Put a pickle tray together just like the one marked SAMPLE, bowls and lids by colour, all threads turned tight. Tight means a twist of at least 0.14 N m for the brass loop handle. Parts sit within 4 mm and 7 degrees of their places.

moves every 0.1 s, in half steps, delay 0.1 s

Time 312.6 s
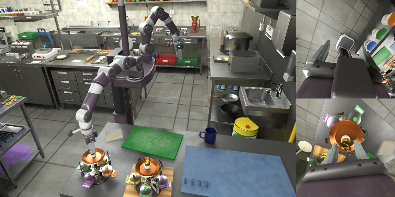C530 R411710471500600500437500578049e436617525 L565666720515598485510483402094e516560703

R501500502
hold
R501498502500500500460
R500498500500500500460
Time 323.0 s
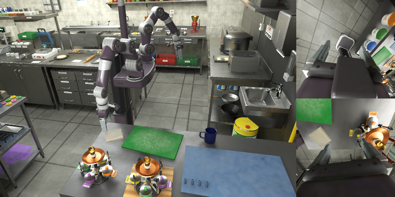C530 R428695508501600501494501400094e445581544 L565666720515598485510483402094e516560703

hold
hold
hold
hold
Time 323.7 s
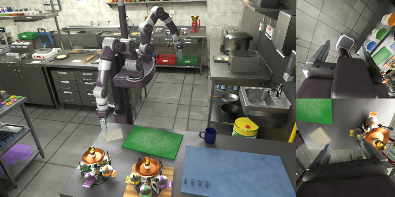C530 R428695508501600501494501400094e445581544 L565666720515598485510483402094e516560703

done
